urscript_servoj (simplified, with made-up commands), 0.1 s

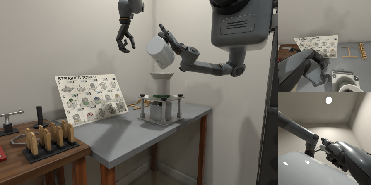R joints 2 37 -45 125 -101 -44 136, 460 -12 470, 88 48 -6, 21 -26 94, 0, tips 68 96 78, 25 44 62, 6 43 53, -14 42 48. L joints 99 55 -86 98 100 -73 94, 595 35 423, -37 -40 -84, -79 -34 51, 26, tips 17 -25 123, 25 -67 125, 6 -68 124, -13 -40 66. Torso joints 792. Base. Camera -35 775 312, 60 -79 -15, -80 -61 0
right: servoj([0.0413, 0.6399, -0.7820, 2.1746, -1.7606, -0.7683, 2.3823])
right: rq_move(255)
right: set_thumb([0.068, 0.096, 0.078])
right: set_index([0.025, 0.044, 0.062])
right: set_middle([0.006, 0.043, 0.053])
right: set_ring([-0.014, 0.042, 0.048])
left: servoj([1.7231, 0.9513, -1.4943, 1.7102, 1.7533, -1.2659, 1.6324])
left: rq_move(187)
left: set_thumb([0.017, -0.025, 0.123])
left: set_index([0.025, -0.067, 0.125])
left: set_middle([0.006, -0.068, 0.124])
left: set_ring([-0.013, -0.040, 0.066])
set_torso([0.792])
set_base([0.000, 0.000, 0.0000])

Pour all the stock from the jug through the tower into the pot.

right: servoj([0.0202, 0.6532, -0.7642, 2.1798, -1.7575, -0.8134, 2.4679])
right: set_thumb([0.066, 0.095, 0.079])
right: set_index([0.025, 0.045, 0.058])
right: set_middle([0.006, 0.047, 0.052])
right: set_ring([-0.014, 0.044, 0.047])
left: servoj([1.7232, 0.9520, -1.4944, 1.7112, 1.7531, -1.2659, 1.6326])
left: set_index([0.026, -0.068, 0.125])
left: set_middle([0.006, -0.068, 0.125])
set_base([0.000, 0.000, -0.0001])
